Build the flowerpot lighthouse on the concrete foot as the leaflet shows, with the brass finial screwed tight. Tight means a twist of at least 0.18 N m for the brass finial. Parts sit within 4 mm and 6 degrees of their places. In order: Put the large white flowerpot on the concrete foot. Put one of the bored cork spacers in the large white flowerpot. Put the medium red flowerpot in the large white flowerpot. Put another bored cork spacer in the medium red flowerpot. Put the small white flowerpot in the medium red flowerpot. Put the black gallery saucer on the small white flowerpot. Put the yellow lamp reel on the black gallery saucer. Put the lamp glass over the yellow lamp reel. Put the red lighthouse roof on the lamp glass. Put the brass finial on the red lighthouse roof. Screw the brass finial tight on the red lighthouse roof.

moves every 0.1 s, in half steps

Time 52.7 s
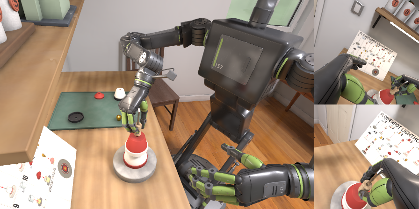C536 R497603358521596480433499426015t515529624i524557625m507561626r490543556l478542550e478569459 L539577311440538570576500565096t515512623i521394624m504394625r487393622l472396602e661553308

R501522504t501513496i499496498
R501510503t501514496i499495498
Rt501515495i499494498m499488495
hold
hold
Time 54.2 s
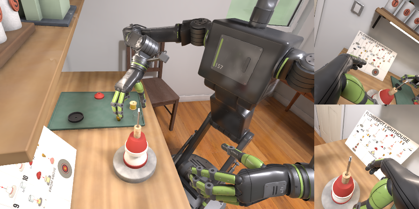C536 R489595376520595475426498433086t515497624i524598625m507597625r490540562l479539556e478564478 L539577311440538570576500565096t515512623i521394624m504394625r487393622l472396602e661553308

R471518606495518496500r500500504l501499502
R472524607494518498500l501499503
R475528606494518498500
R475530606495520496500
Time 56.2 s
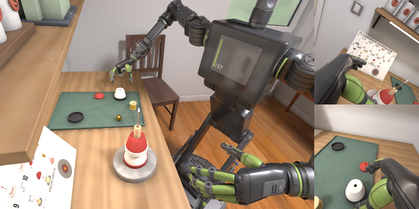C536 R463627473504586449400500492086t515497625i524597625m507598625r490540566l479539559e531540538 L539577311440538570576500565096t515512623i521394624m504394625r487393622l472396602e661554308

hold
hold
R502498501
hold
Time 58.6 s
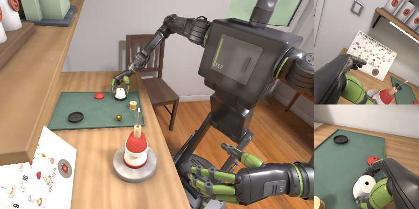C536 R462641465504586450400500492049t516513624i524574625m506579625r490540561l479539555e529558537 L539577311440538570576500565096t515512623i521394624m504394625r487393622l472396602e661553308

Rr500500497l500500498
Rm500486497r500500497l500501498
R500484500
R501456498500498500500
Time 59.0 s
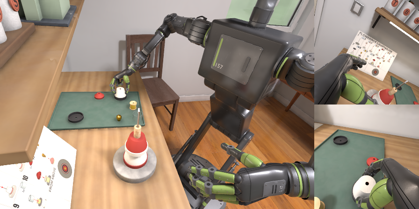C536 R462639466504586450400500492049t515513624i524574625m506579625r491540558l479540553e529557537 L539577311440538570576500565096t515512623i521394624m504394625r487393622l472396602e661554308

R504428489500494500500r499501498l500501498
R506408477500490500500
R509400461500486500500
R513404448500486500500r500502499l500501499
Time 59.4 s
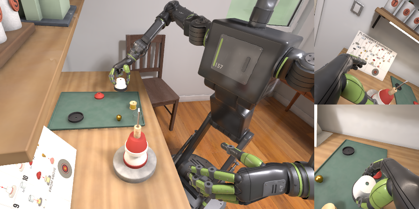C536 R464620460508587451401500484049t515513624i524574625m506579625r490541557l478541551e527541537 L539577311440538570576500565096t515512623i521394624m504394625r487393622l472396602e661553308

R517412436500484500500
R520420429499482502500
R523426419497482501500e484492492
R524432415498482499500
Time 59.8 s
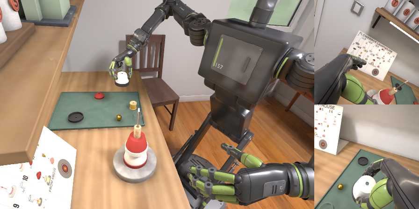C536 R469603443514587452404500471049t515513624i524574625m506579625r490543556l478542551e524533534 L539577311440538570576500565096t515512623i521394624m504394625r487393622l472396602e661554308

R525436413500482500500
R526440412500480500500
R524442409498480499500
R527444408498480499500
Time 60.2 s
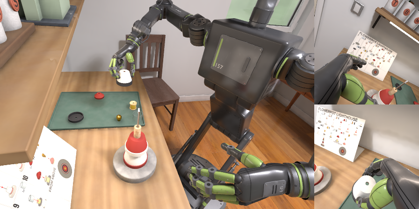C536 R475592427521587455409500459049t515513624i524574625m506579625r490543556l478542551e513538530 L539577311440538570576500565096t515512623i521394624m504394625r487393622l472396602e661554308

R527446408497480501500
R527448408497480501500
R529448406498482499500
R529450406500482500500
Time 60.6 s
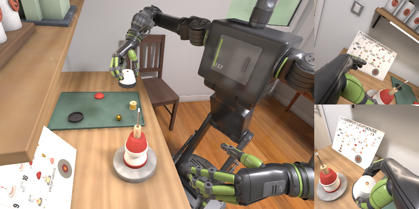C536 R482580404528587458417500444049t515513624i524574625m506579625r490543556l478542551e496548517 L539577311440538570576500565096t515512623i521394624m504394625r487393622l472396602e661554308

R530452405500482500500e423534398
R531454403500482500500e430524394
R533456403497484501500e442516385
R533460403497486501500e452508385
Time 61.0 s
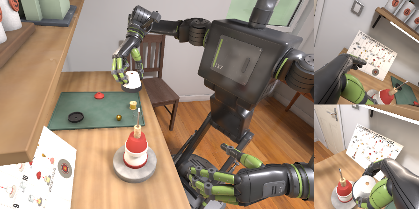C536 R489571383533587462425500434049t515513624i524574625m506579625r490543556l478542551e481554494 L539577311440538570576500565096t515512623i521394624m504394625r487393622l472396602e661554308

R533466401499486502500e461502383
R533478401500486500500t503527495e473500381
R530488411500490500500e483500399
R525498432499494502500
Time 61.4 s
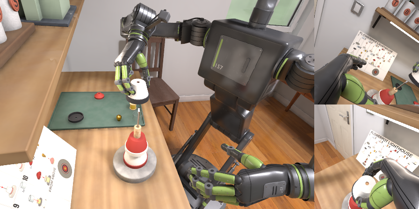C536 R495567363536587466432500427049t516513624i524574625m506579625r490543556l478542551e475554469 L539577311440538570576500565096t515512623i521394624m504394625r487393622l472396602e661554308

R516502459497496501500
R506502487
R501498503
hold
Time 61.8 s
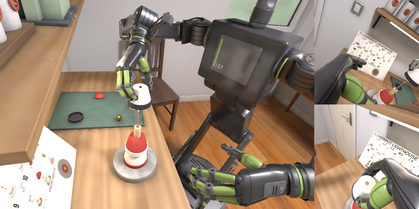C536 R497568359536587466432500426049t516513624i524574625m506579625r490543556l478542551e475554463 L539577311440538570576500565096t515512623i521394624m504394625r487393622l472396602e661553308

hold
R500524500
R501552498502500501500
R502566501503500503500
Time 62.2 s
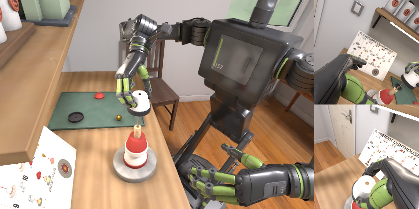C536 R497573359536587467432500426049t516513624i524574625m506579625r490543556l478542551e475557463 L539577311440538570576500565096t515512623i521394624m504394625r487393622l472396602e661553308

R504564501503500503500
R503548503
R501528503
R499522502
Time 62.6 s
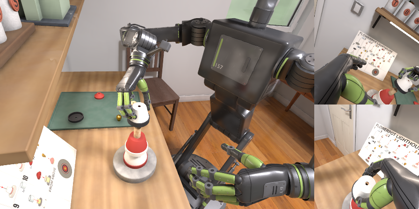C536 R497585358535588468432500426049t516513624i524574625m506579625r490543556l478542551e476562464 L539577311440538570576500565096t515512623i521394624m504394625r487393622l472396602e661553308

R501530503
R501550504
R501572504t501527495i498487497
R501568504
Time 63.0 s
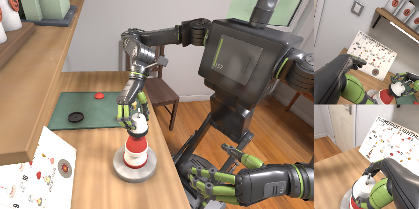C536 R497598358535588468432500426049t516513624i524574625m506579625r490543556l478542551e477567466 L539577311440538570576500565096t515512623i521394624m504394625r487393622l472396602e661553308

R501554503
R501536503
R503522503
R503510505
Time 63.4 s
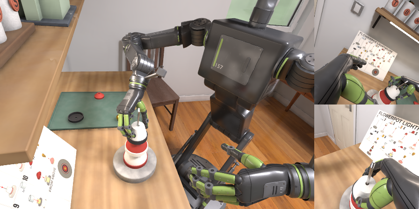C536 R497605358535588467432500427049t515513624i524574625m506579625r490543556l478542551e478571467 L539577311440538570576500565096t515512623i521394624m504394625r487393622l472396602e661553308

R501504504502500501500
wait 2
Rt501521497i498490498m500490498
R501502504t500507500i499497500m500496500
R498500506t500499500i500501500m500501500
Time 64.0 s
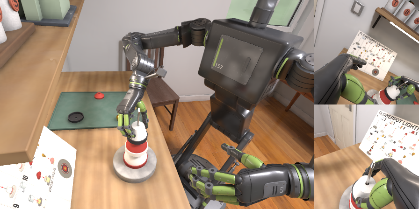C536 R497605358535588468432500427050t516512625i524574625m507579626r490543556l478542551e478571467 L539577311440538570576500565096t515512623i521394624m504394625r487393622l472396602e661553308

R496494507t500497500i500503500m500503500
R486476516502502501500t500496500i500505500m500505500
R471458528503504503500t499485499i500520499m500516499r500500503l500498504
R449456546506504506500t499485500i500522500m500516500r500499504l500499503
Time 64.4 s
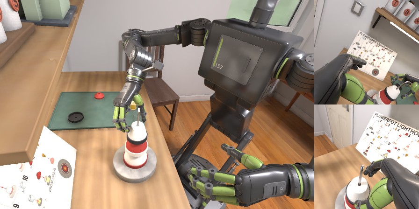C536 R492599362533589469431500428073t515501624i524589625m507591625r490542558l478540553e478568469 L539577311440538570576500565096t515512623i521394624m504394625r487393622l472396602e661553308

R428466558508506507500t500490500i500515500r500498507l501498506
R417486565510510508500i500504500l500500503
R415506564512510508500t500501500r500500503l500500503
R416518562514510509500r500500502l500500502
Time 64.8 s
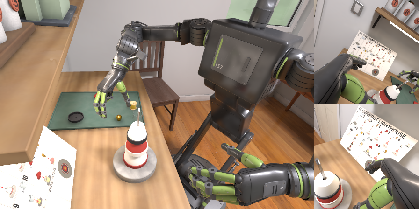C536 R473598376525593474426502433087t515496625i524597625m507598626r490541564l478540557e478562480 L539577311440538570576500565096t515512623i521394624m504394625r487393622l472396602e661553308

R416526560514510509500r500500502
R419532559513512511500
R419536559515512511500r500500501l501500501
R419536559515512511500
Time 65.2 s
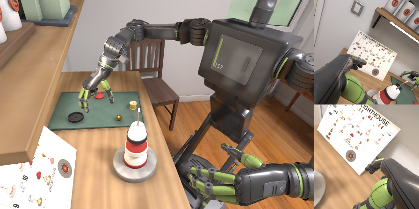C536 R455605388517597483420503439087t515496625i524597625m507598626r490541565l479540559e480561487 L539577311440538570576500565096t515512623i521394624m504394625r487393622l472396602e661553308

R419538557515512513500
R419540557513512513500
R420540555513512511500
R422542556513512511500
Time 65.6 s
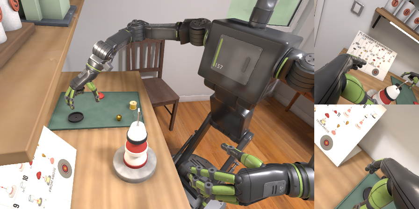C536 R436615400507599491415502447087t515496625i524597625m507598626r490541566l479540559e481562490 L539577311440538570576500565096t515512623i521394624m504394625r487393622l472396602e661553308

R425546555511510510500
R428554550510508508500
R437560544510508508500
R458558530508506507500
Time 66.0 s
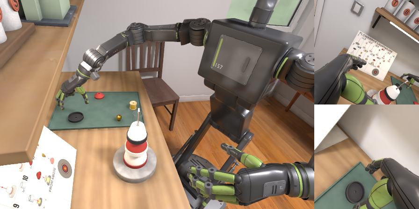C536 R421627411502600499412501453087t515496625i524597625m507598626r490541566l479540559e481565488 L539577311440538570576500565096t515512623i521394624m504394625r487393622l472396602e661553308

R480550516504504506500
R494528504
R501508503
hold
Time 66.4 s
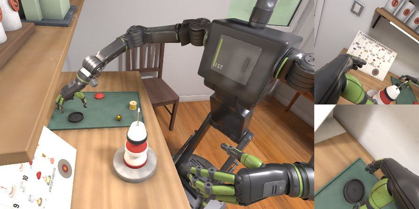C536 R419633412500600500411500454087t515496625i524597625m507598626r490541566l479540559e481567487 L539577311440538570576500565096t515512623i521394624m504394625r487393622l472396602e661553308

R502496501
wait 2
R503496499
hold
R503496499
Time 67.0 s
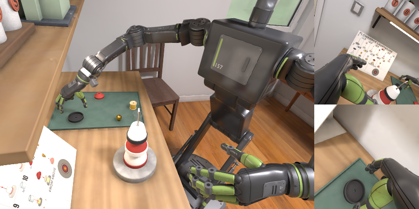C536 R419633412500600500411500454087t515496625i524597625m507598626r490541566l479540559e481567487 L539577311440538570576500565096t515512623i521394624m504394625r487393622l472396602e661553308

hold
hold
hold
R501512503
R501528504
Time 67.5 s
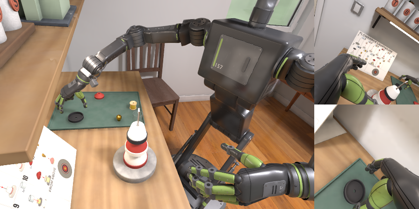C536 R419634411500600500411500454087t515496625i524597625m507598626r490541566l479540559e481568486 L539577311440538570576500565096t515512623i521394624m504394625r487393622l472396602e661553308

R500544506e499510489
R499552508
R500552506
R503546503
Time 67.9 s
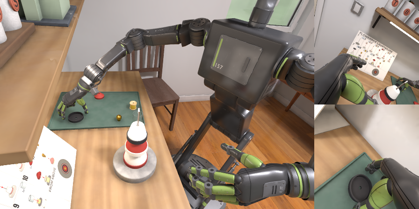C536 R419645413500600500411500454087t515496625i524597625m507598626r490541566l479540559e481571484 L539577311440538570576500565096t515512623i521394624m504394625r487393622l472396602e661553308

R504532501
R501520503
hold
R505518504
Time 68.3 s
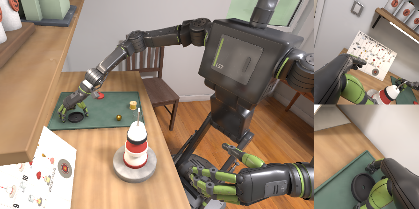C536 R419648412499600499411498454086t515496624i524597625m507597625r490541566l479540559e482573483 L540577311440538570576500565096t515512623i521394624m504394625r487393622l472396602e661553308

Rm500501501
hold
R504516506t501505500i500495500m500495501
R507508504m500494501
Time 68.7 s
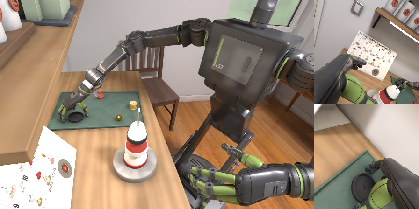C536 R419648412499600499411498454085t515496624i524594625m506597625r490541566l479540559e482573483 L539577311440538570576500565096t515512623i521394624m504394625r487393622l472396602e661554308

R511502504t500506500i500495500
R509500503t500507500i500495500m500495500
R508500503t500506500i500495500m500495500
Rt500506500i500495500m500495500
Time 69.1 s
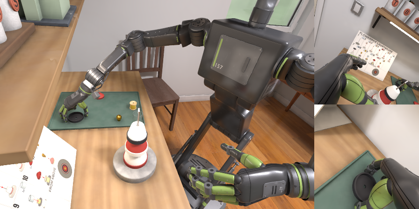C536 R420647412499600499411499454073t515503624i524589625m506592625r490541566l479540559e482572484 L539577311440538570576500565096t515512623i521394624m504394625r487393622l472396602e661554308

Rt500506500i500495500m500495500
Rt500506500i500495500m500495500
Rt500506500i500495500m500495500
Rt500501500i500494500m500495500
Rt501505500i500498500m500498500
Rt501512500i499495500m500496500r500500498l500500499
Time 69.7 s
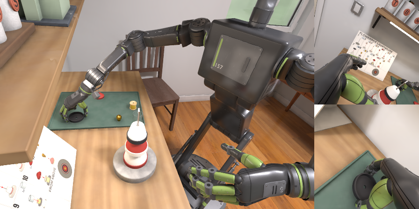C536 R420647412499600499411499454065t515507624i524586625m506587625r490541566l479540559e482572484 L539577311440538570576500565096t515512623i521394624m504394625r487393622l472396602e661553308

Rt501519499i499493500m500493499r500500497l500500497
Rt501519499i499491500m500492499
R501496503t501519499i499490500m500490499r500500497l501500498
R502474501500498500500r500500497l501501498
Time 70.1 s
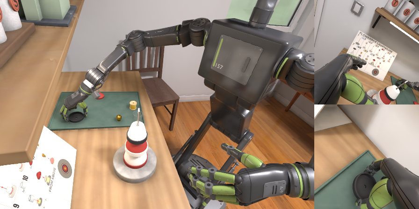C536 R420647412500600500411500454063t515509624i524586625m506587625r490541562l479540556e482572484 L539577311440538570576500565096t515512623i521394624m504394625r487393622l472396602e661553308

R505442497500494500500l501501498
R511412493500492500500t501519498m500491499r500500497l500500498
R521396488500490500500l500500498
R530392480500488500500
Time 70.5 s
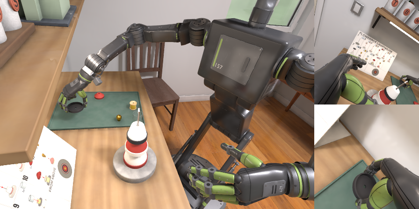C536 R423628410499600500414499448062t515509624i524585625m506587625r490540559l479540553e481565488 L539577311440538570576500565096t515512623i521394624m504394625r487393622l472396602e661553308

R536398474501488498500r500501498l500501498
R542402470501486498500
R549406466501484498500
R555410462500484500500t500519498r499501499l500501499
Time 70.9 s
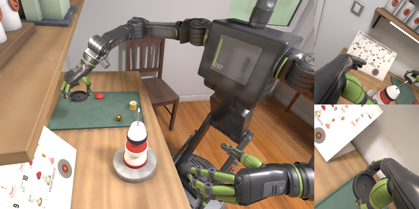C536 R433607403500600500421500439062t515509624i524585625m506587625r490541557l479541552e481559490 L539577311440538570576500565096t515512623i521394624m504394625r487393622l472396602e661553308

R559414457500484500500
R564420454501482498500
R567424453499482497500r500501499
R572430450498482499500
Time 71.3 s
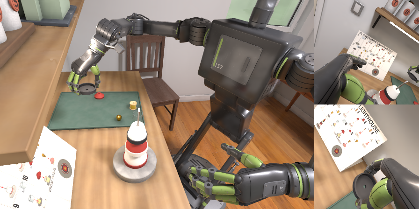C536 R447591393500600500430500429062t514509624i524585625m506587625r490542556l478542551e479555487 L539577311440538570576500565096t515512623i521394624m504394625r487393622l472396602e661553308

R574434449500482500500
R577438446501482498500
R578444444500484500500
R582450443500484500500
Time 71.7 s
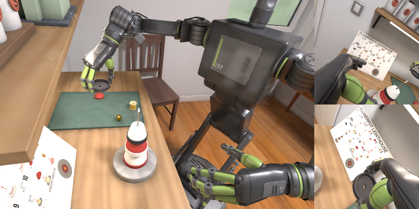C536 R464578382499600500440500420062t514509624i524585625m506587625r490543556l478542551e476551477 L539577311440538570576500565096t515512623i521394624m504394625r487393622l472396602e661553308

R585454442500484500500e489476437
R585462442498486499500
R587470441499486497500
R590480440501488498500
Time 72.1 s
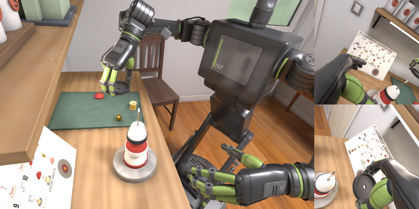C536 R483571368500600500449500414062t514509624i524585625m506587625r490543556l478542551e474547462 L539577311440538570576500565096t515512623i521394624m504394625r487393622l472396602e661554308

R587492441500490500500
R571502452498492499500
R551506467498494499500
R529504484
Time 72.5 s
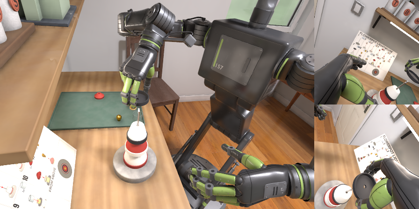C536 R497572359500600500454500411062t514509624i524585625m506587625r490543556l478542551e476545448 L539577311440537570576500565096t515512623i521394624m504394625r487393622l472396602e661554308

hold
hold
hold
hold
hold
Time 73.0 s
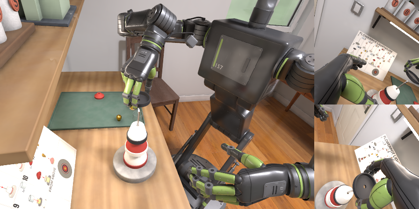C536 R497572359500600500453500412062t514509624i524585625m506587625r490543556l478542551e476546447 L539577311440538570576500565096t515512623i521394624m504394625r487393622l472396602e661554308

R501500504
R500500506
hold
hold
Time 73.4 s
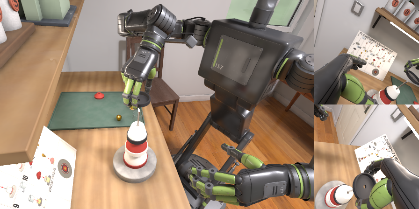C536 R497572359500600500453500412062t514509624i524585625m506587625r490543556l478542551e476546447 L539577311440538570576500565096t515512623i521394624m504394625r487393622l472396602e661554308

hold
R503514503
R506528502
R506528502
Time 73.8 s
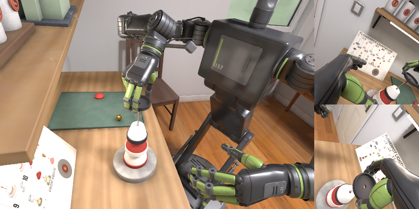C536 R498576359500600500453500412062t514509624i524585625m506587625r490543556l478542551e476547448 L539577311440538570576500565096t515512623i521394624m504394625r487393622l472396602e661554308

R501520503
R501522504
R501530504
R501552503
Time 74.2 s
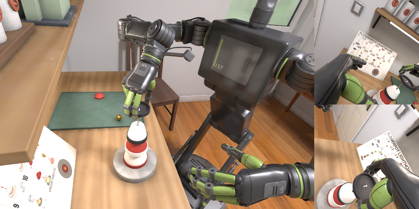C536 R498583359500600500453500412062t514509624i524585625m506587625r490543556l478542551e476550448 L539577311440538570576500565096t515512623i521394624m504394625r487393622l472396602e661554308

R501568503
R501562504
R501546504
R501530504
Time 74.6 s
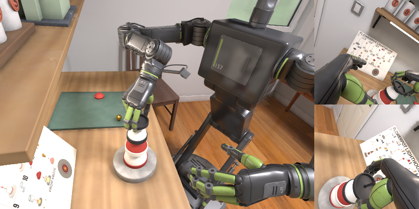C536 R498595359500600500453500412062t514509624i524585625m506587625r490543556l478542551e476557450 L539577311440538570576500565096t515512623i521394624m504394625r487393622l472396602e661554308

R501520504
R501508503
hold
hold
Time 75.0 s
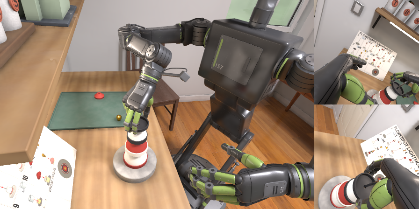C536 R498597359500600500453500412062t514509624i524585625m506587625r490543556l478542551e476559450 L539577311440538570576500565096t515512623i521394624m504394625r487393622l472396602e661554308

R499500504500498500500
Rt502519498
hold
Rt502514499i500493500m500493499
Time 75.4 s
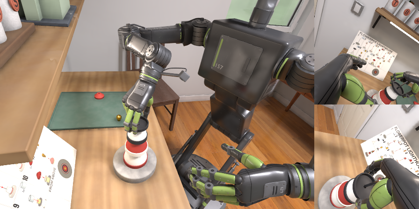C536 R498597359500600500454500411063t515509624i524585625m506587625r490543556l478542551e476559450 L539577311440538570576500565096t515512623i521394624m504394625r487393622l472396602e661554308

Rt500505500i500498500m500498500
R501498503t499499500i500501500m500501500
R501496503t499497500i500503500m500503500
R501490504500502500500t500495500i500505500m500505500
R499468508500510500500t500493500i500506500m500506500r500500503l500498504
R499450516500518500500t501496500i500503500m500502500r500499504l500499503
